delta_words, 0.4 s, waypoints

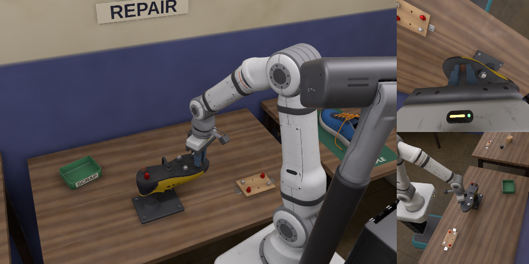R 53 865 921, 0 100 0, -56 0 -83, 15. Base. Camera 1057, 4 63 78, 100 -6 0

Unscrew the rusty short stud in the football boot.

R up 2 near 1 ccw 52 close 15 B500500500
